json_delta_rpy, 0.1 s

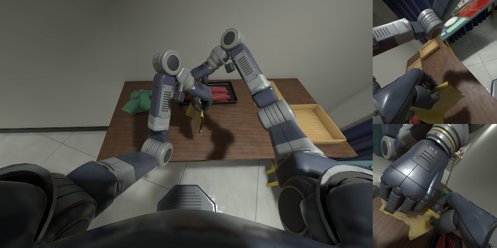R 551 -51 256, -5 0 -100, -8 100 1, 2, tips 16 42 122, 21 56 124, 4 61 124, -13 57 122, -27 58 109. L 445 -60 256, 0 -1 -100, -9 100 -1, 1, tips 15 -42 122, 21 -58 124, 4 -60 124, -13 -56 122, -27 -59 109. Base. Head 0 57. Camera 104 -1 673, 54 0 -84, 0 -100 0

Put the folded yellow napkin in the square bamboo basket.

{"right": {"position": {"x": -0.1, "y": 1.1, "z": 0.1}, "grip": 0.00}, "left": {"position": {"x": -0.2, "y": 1.3, "z": 0.2}}, "base": {"forward": 0.5, "left": -3.2, "turn_left": 0.0}}
